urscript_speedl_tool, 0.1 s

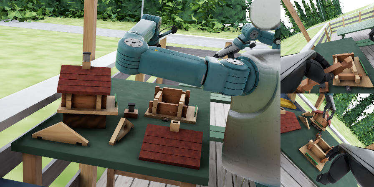R 403 275 1482, 0 100 1, -99 0 16, 61, tips 15 9 125, 21 85 126, 4 84 125. L 99 241 1358, 36 93 11, 28 1 -96, 13, tips 15 -33 124, 21 -61 125, 4 -62 125. Base. Camera 497, 2 27 96, 100 -8 0

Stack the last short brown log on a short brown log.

speedl(in_tool([0.000, 0.000, 0.000, 0.00, 0.00, 0.00]), a=5) # right
rq_move(93) # right
set_thumb([0.000, 0.000, 0.000]) # right
set_index([0.000, 0.000, 0.000]) # right
set_middle([0.000, 0.000, 0.000]) # right
speedl(in_tool([0.092, -0.111, 0.179, -0.39, 0.07, 0.96]), a=5) # left
rq_move(254) # left
set_thumb([0.000, 0.000, 0.000]) # left
set_index([0.000, 0.000, 0.000]) # left
set_middle([0.000, 0.000, 0.000]) # left
set_base([0.000, 0.000, 0.00])
